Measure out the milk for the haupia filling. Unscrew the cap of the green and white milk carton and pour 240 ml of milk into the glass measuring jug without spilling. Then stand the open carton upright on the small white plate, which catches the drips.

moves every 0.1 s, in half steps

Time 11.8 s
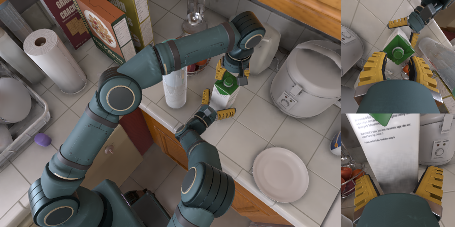C566 R540699350568500573573500432079e515634262 L542661351500600500401500514044e466618316

R502500499500500500460 L498544501
R500500500500500500460 L499536498
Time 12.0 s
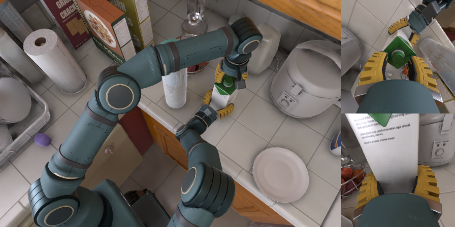C566 R540699350568499573573500432064e516634262 L542665351499600500401499514044e465619317

R500500500498500501490 L499520498
R499500498498500501490
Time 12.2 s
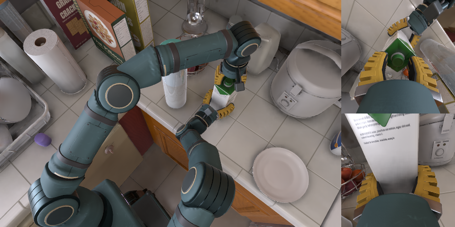C566 R540699350568500573573500432064e516634262 L542667351499600500401499514044e464619318

R498500497500500500490
L500500500499500498460
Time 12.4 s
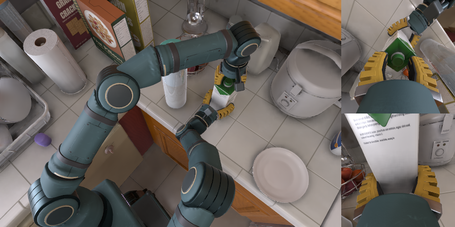C566 R540699350568500573573500432063e516634262 L542667351499600500401499514044e464619318

L500500500500500500460
L500500500500500500460
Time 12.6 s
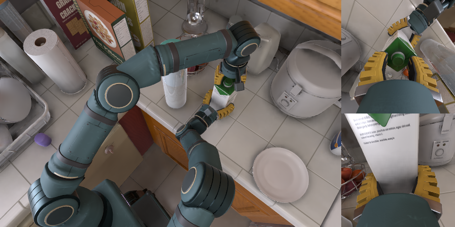C566 R540699350568499573573500432063e516634262 L542667351500600500401500514044e464619318

hold
hold
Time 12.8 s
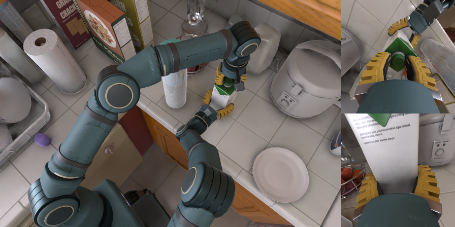C566 R540699350568499573573500432063e516634262 L542667351500600500401500514024e464619318

L500498500500500500467
hold
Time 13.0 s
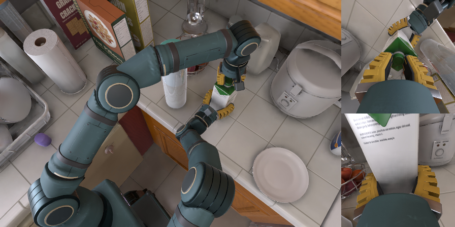C566 R540699350568499573573500432063e516634262 L542667351500600500401500514021e464619318

hold
hold
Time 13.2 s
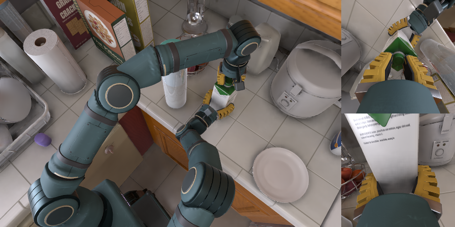C566 R540699350568499573573500432063e516634262 L542667351500600500401500514021e464619318

hold
hold
hold
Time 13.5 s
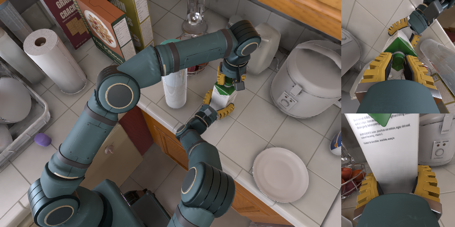C566 R540699350568499573573500432063e516634262 L542667351500600500401500514021e464619318

L500502500500478500500
L500502500500454500500
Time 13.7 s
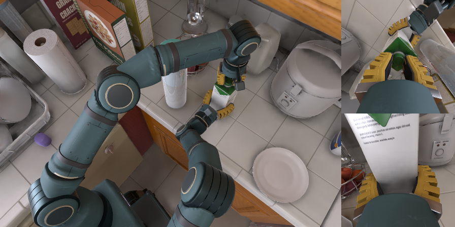C566 R540699350568499573573500432064e516634262 L542667351500600499400500509021e465619318

L502502499500426500500
L502500499502406499500
